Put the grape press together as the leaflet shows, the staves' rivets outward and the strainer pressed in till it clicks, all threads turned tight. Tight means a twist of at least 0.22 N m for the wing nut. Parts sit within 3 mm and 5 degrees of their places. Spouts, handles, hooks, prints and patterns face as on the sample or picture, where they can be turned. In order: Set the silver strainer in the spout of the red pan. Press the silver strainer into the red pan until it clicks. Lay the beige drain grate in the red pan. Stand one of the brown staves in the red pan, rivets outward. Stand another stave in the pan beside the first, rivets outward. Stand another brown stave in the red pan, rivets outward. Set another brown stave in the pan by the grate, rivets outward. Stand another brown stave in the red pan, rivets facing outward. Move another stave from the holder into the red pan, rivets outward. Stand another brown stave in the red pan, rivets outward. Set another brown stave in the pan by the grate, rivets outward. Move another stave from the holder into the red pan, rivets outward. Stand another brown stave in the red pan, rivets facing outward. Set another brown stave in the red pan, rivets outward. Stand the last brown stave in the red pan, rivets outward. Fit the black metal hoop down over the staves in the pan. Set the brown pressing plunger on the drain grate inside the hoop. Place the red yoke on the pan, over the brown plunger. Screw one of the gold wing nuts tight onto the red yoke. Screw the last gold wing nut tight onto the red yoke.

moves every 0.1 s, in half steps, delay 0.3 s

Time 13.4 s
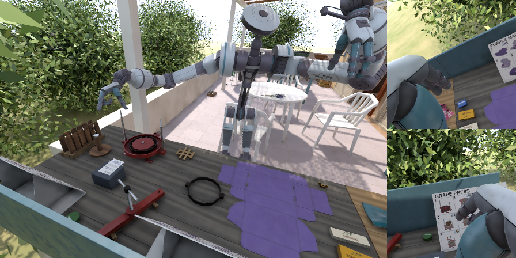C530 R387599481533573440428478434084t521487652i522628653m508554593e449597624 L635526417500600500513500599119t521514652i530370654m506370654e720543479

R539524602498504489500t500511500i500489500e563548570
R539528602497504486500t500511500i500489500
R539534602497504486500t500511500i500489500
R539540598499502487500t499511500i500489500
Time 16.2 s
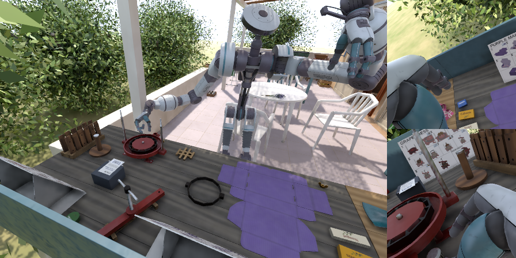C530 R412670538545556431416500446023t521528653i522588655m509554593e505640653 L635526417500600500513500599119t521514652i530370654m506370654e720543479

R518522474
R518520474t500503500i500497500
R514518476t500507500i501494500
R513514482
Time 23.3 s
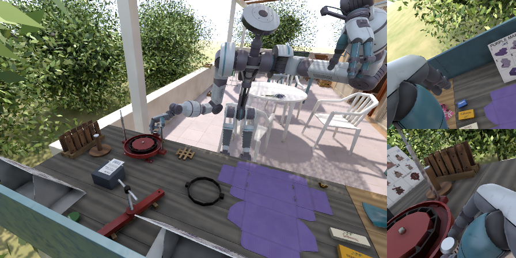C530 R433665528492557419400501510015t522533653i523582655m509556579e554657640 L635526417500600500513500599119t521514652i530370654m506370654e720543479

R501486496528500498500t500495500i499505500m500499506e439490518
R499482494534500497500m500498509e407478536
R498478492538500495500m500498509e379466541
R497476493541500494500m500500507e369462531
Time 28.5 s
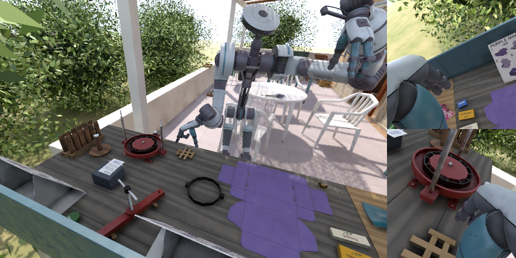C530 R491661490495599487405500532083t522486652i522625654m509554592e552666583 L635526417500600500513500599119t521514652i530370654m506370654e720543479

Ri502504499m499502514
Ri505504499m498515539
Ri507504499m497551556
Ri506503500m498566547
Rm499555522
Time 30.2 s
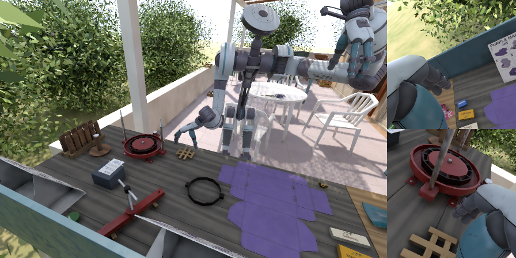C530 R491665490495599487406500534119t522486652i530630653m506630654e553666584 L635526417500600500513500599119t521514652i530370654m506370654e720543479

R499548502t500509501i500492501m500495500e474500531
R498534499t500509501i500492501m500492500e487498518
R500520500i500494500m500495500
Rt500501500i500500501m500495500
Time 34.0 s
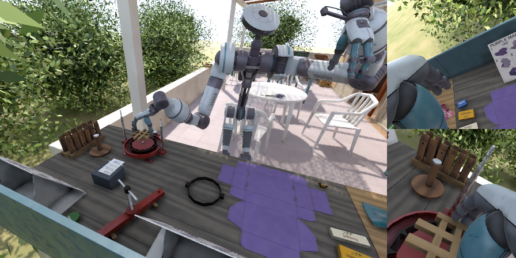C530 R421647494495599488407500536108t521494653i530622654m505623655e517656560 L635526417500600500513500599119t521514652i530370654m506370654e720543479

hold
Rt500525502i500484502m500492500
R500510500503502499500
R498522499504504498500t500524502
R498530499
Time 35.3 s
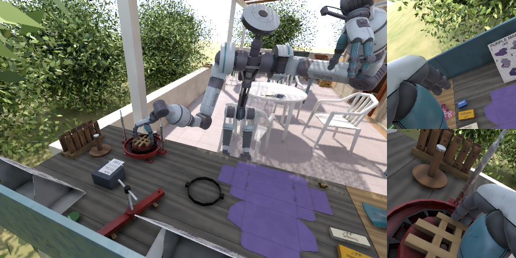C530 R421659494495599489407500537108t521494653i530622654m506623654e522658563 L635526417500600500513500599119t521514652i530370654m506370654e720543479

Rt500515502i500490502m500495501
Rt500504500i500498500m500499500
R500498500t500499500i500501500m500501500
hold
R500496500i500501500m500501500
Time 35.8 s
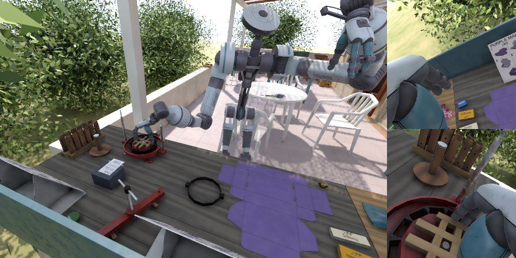C530 R421661494495599489407500537108t521494653i530622654m506623654e522658564 L635526417500600500513500599119t521514652i530370654m506370654e720543479

R500494500t500500501m500501500
R500478500t500497500i500503500m500504500e487496498
R499460502t500493498i500506499m500506500
R497438505t501495499m500505500
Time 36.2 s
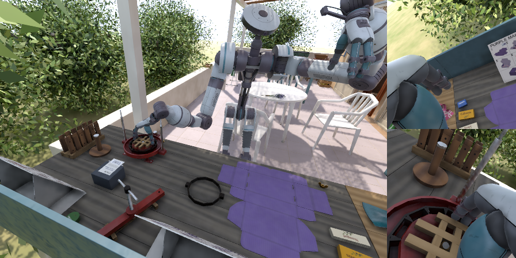C530 R421661494495599489407500537112t521492652i530624654m506625654e522658564 L635526417500600500513500599119t521514652i530370654m506370654e720543479

R493424510t500504501i500495501m500497500
R482422526503500499500t500511502i500490501m500492500
R471436546503498499500t500514501i500487501m500489500
R456454567503498499500t500513500i500489500m500489500
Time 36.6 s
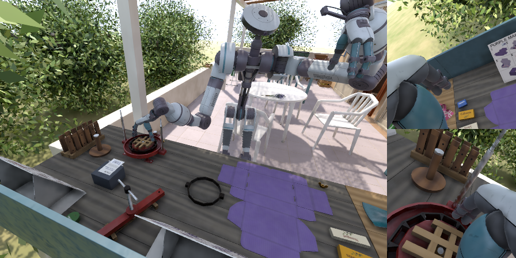C530 R421655494495599489407500537119t521487652i530629654m505629654e519657562 L635526417500600500513500599119t521514652i530370654m506370654e720543479

R444468581504498501500t500510500i500490500m500489500e453492540
R430474583t500510500i500489500m500489500e446488543
R420474574504498501500t500510500i500489500m500489500
R411474558t500511500i500489500m500488500
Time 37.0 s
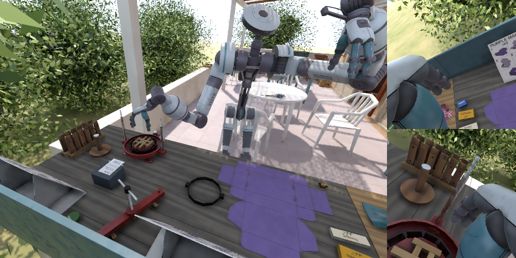C530 R415639503495599490407499537097t522500653i530616655m506619654e511654562 L635526417500600500513500599119t521514652i530370654m506370654e720543479

R404472543503500502500t500511500i500489500m500488500
R398472532505500503500t500510500i500489500m500488500
R395472522505498503500t500509500i500489500m500489500e425456507
R394472517503498502500t500509500i500489500m500489500e426450505
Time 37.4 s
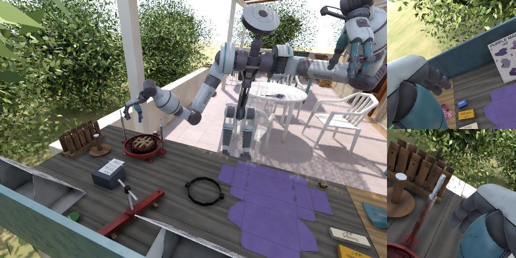C530 R399633519495600493406498535071t521512653i530602655m506605654e499650569 L635526418500600500513500599119t521514652i530370654m506370654e720543479

R392472513503498502500t500509500i500489500m500489500
R392470508503498502500t500509500i500495500m500489500
R393474504504498505500t500510500i500495500m500495500
R392474501504498505500t500504500i500496500m500495500
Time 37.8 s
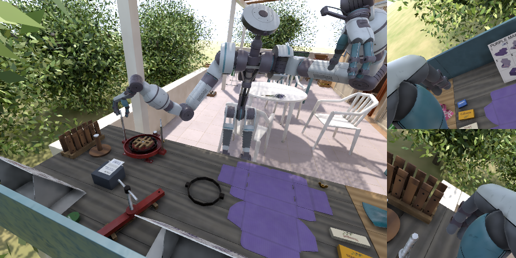C530 R380628524495600496406496534048t521523653i530591655m506592654e484641569 L635526417500600500513500599119t521514652i530370654m506370654e720543479

R392472501t500504500
R391470503502498504500t500502499
R392472501502498504500t501510498i500494499m500496499
R395474500502498504500t500501500i500499500m500499500
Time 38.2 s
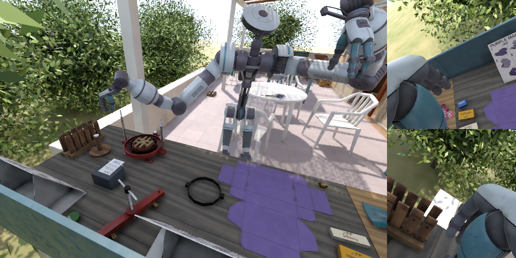C530 R354622526494600500406494533026t521534653i529581655m506581655e469628567 L635526417500600500513500599119t521514652i530370654m506370654e720543479

R401480499502498504500i500501500m500501500
R417498501t499497501
R437520500
R460546499499500504500
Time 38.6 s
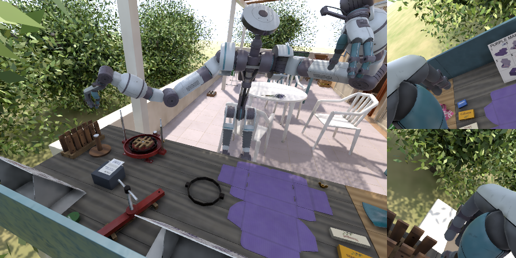C530 R332616527494600502405494532016t522540652i529576654m506577654e456609564 L635526417500600500513500599119t521514652i530370654m506370654e720543479

R480564498
R492564497
R498550499
R501526498
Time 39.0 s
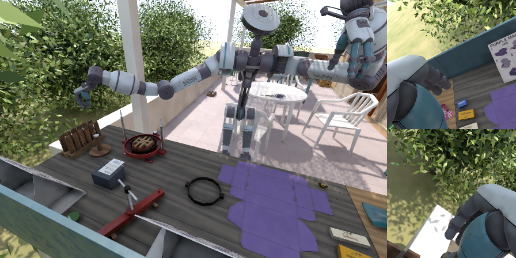C530 R318619528493600502405493532022t521537653i530579655m506580654e449597563 L635526417500600500513500599119t521514652i530370654m506370654e720543479

R501510498
hold
hold
R502512504502500501500
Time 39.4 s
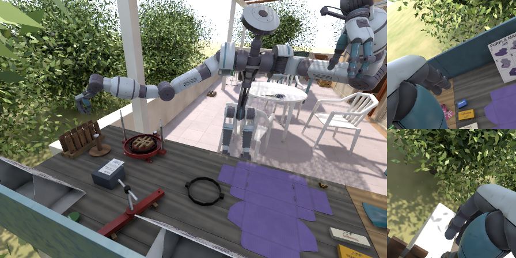C530 R317629528492600502405492532022t521537653i530579655m506580654e451600563 L635526417500600500513500599119t521514652i530370654m506370654e720543479

R502526508502502501500
R503542507
R501548503
R500554500
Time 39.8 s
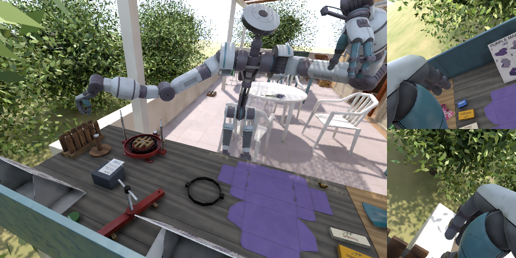C530 R317629528492600502405491532022t521537653i530579655m506580654e451600563 L635526417500600500513500599119t521514652i530370654m506370654e720543479

R500552500t500502500i500498500m500498500
R502544501t500506500i500495500m500495500
R500532500
R500516500t500505500i500495500m500495500
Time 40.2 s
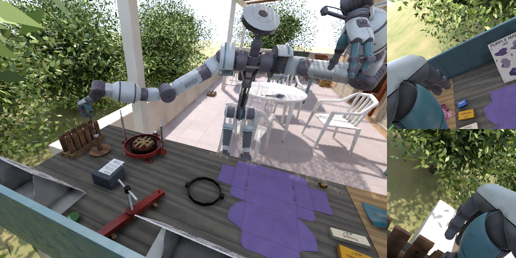C530 R317640529491600503406491532022t521537653i530579655m506580654e452603564 L635526417500600500513500599119t521514652i530370654m506370654e720543479

Rt500505500i500495500m500495500
Rt500504500i500495500m500495500
Rt500505500i500495500m500495500
Rt500500499i500499500m500495500
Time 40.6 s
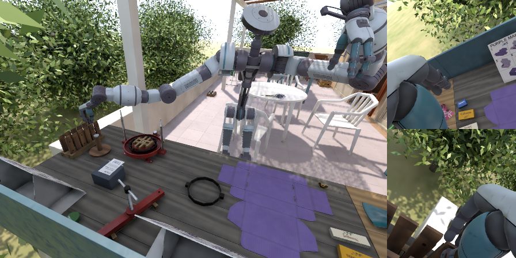C530 R317647529492600503406491532012t521542653i529575655m506575654e453605564 L635526417500600500513500599119t521514652i530370654m506370654e720543479

Rt500504498i500497499m500499499
Rt501511496i500493497m500498498
Rt501518495i500490496m501497498
R500496500t502517495i500490496m501496498
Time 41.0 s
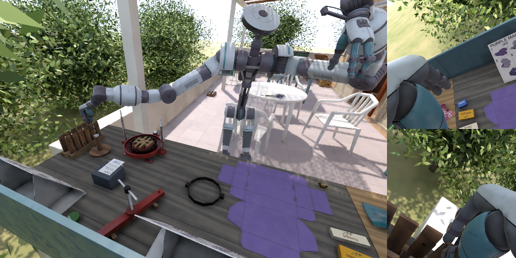C530 R317647529491600503406491532005t521545654i530570655m506570655e453605564 L635526417500600500513500599119t521514652i530370654m506370654e720543479

R500480500
R500458500m500495497
R500432500
R501412498
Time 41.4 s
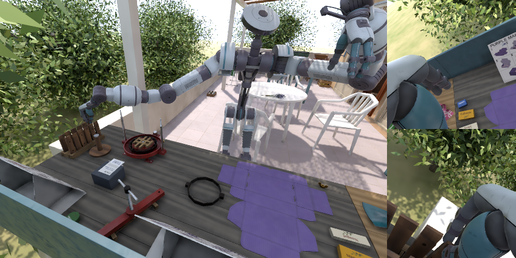C530 R317647529491600503406491532003t522547653i530570654m506570655e453605564 L635526417500600500513500599119t521514652i530370654m506370654e720543479

R504396498501494498500
R508390496501488498500
R518390491500480500500
R531398483500472500500
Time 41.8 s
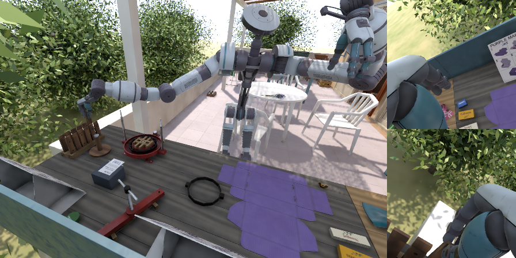C530 R317634529491600503406491532003t522547653i530570654m506570654e452602564 L635526417500600500513500599119t521514652i530370654m506370654e720543479

R547410474500466500500
R559424468498462499500
R573446458499460497500
R583462453499460497500e517536507
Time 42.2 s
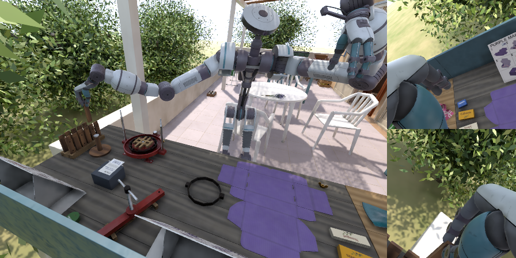C530 R320614527491600503403490522003t522547653i530570654m506570654e450600565 L635526417500600500513500599119t521514652i530370654m506370654e720543479

R589482449499460497500
R591496449499462497500
R592508447499462497500
R592514447499460497500
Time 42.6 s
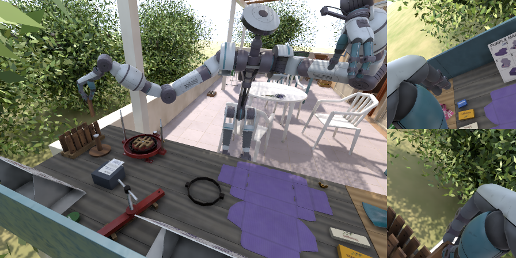C530 R335598518490600500401490491003t522547653i530570654m506570654e453607566 L635526417500600500513500599119t521514652i530370654m506370654e720543479

R592518447499460497500
R591518449499462497500
R592520447499460497500
R592518447499460497500
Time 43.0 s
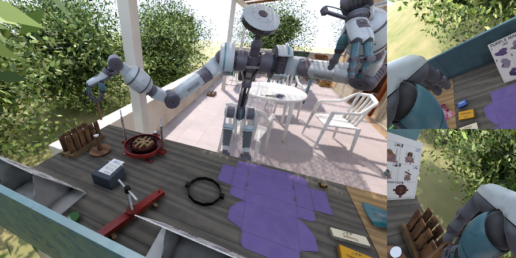C530 R355599507490600497407490464003t522547653i530570654m506570654e460617567 L635526417500600500513500599119t521514652i530370654m506370654e720543479

R592518447499460497500
R592518447499462497500
R592520447499460497500
R591518446499460497500
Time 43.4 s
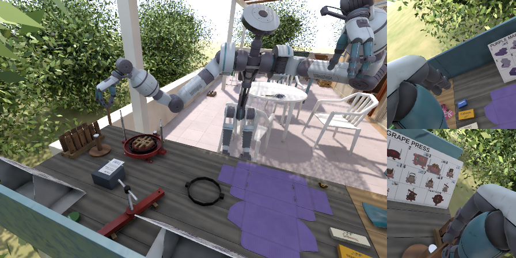C530 R374602496491600495421490439003t522547653i530570654m506570654e467625567 L635526417500600500513500599119t521514652i530370654m506370654e720543479

R591518446498462496500
R590522448499464497500
R581532454499468497500e532524488
R566546461499476497500
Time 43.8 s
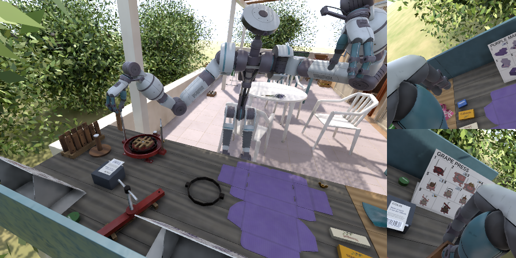C530 R393605486493600493442490419003t522547653i530570654m506570654e472630566 L635526417500600500513500599119t521514652i530370654m506370654e720543479

R545564473499486497500
R525576485499492497500
R511568495
R503548499
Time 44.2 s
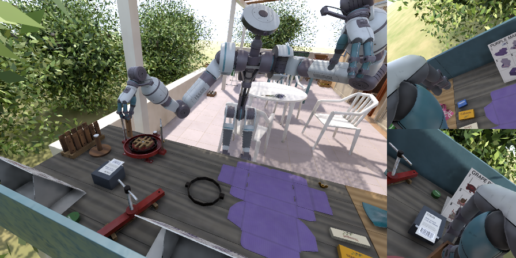C530 R410611476495600492461491408003t522547653i530570654m506570654e479635564 L635526417500600500513500599119t521514652i530370654m506370654e720543479

R500526500
hold
hold
hold
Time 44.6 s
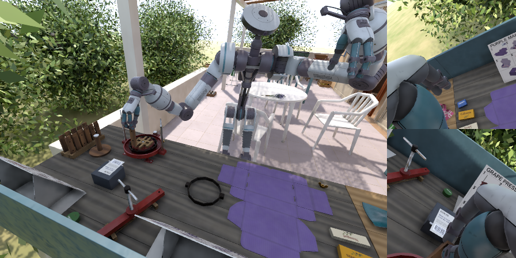C530 R414625474497600492464491407003t522547653i530570654m506570654e485641568 L635526417500600500513500599119t521514652i530370654m506370654e720543479

R503506502503502499500
R506514502506502499500
R506520499
R503522499502500501500
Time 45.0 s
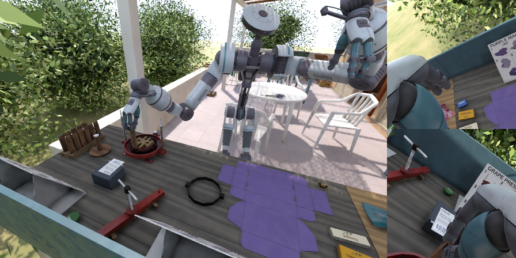C530 R414626474497600492464491407003t522547653i530570654m506570654e485641568 L635526417500600500513500599119t521514652i530370654m506370654e720543479

R502524501
R502524501
R500524500e514508500
R500524500
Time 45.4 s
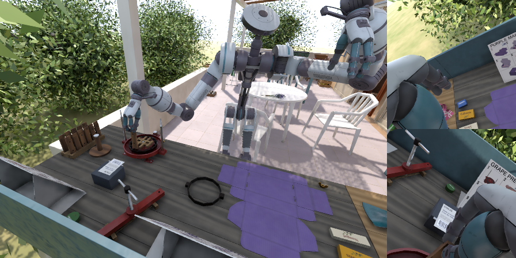C530 R414629474497600494463493407003t522547653i530570654m506570654e486642569 L635526417500600500513500599119t521514652i530370654m506370654e720543479

R500522500
R500522500
hold
R500504500
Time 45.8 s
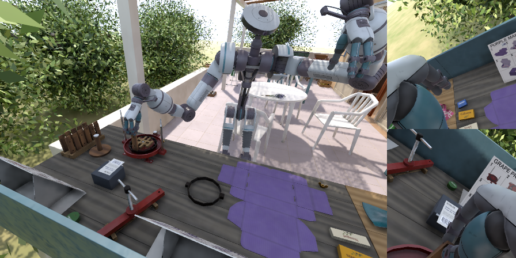C530 R415634474497600494463493407003t522547653i530570654m506570654e489644570 L635526417500600500513500599119t521514652i530370654m506370654e720543479

hold
hold
Rt501508497i500495498m500498499
R500502500t500499500i500499500m500499500
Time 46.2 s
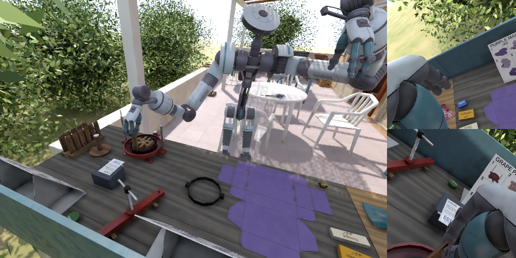C530 R415637474496600494463493407003t522547653i530569654m506570654e490645571 L635526417500600500513500599119t521514652i530370654m506370654e720543479

Ri500501500m500501500
R500500500
Rt500500499i500501500m500502500
R500494500t500499500i500501500
R500478500t500495500i500505500m500505500
R500456500t500491500i500508500m500507500
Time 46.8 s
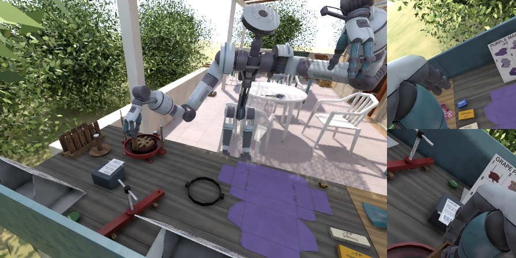C530 R415637474496600494463493407006t521545653i530571655m506571654e489645571 L635526417500600500513500599119t521514652i530370654m506370654e720543479

R497430501500502500500t500493500m500506500
R493412503500506500500i500504500
R479408512500514500500
R464418521500522500500e465466473
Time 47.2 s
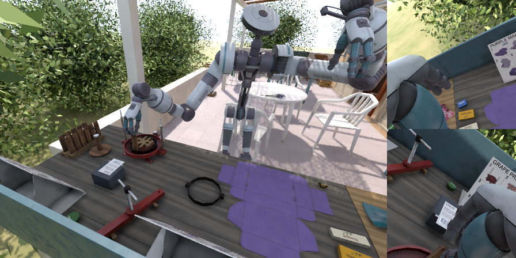C530 R414631474496600494463493407018t521539653i530577655m506577654e488644570 L635526417500600500513500599119t521514652i530370654m506370654e720543479

R446438533501530498500
R434458539500536500500
R423476544500540500500
R421490547500540500500
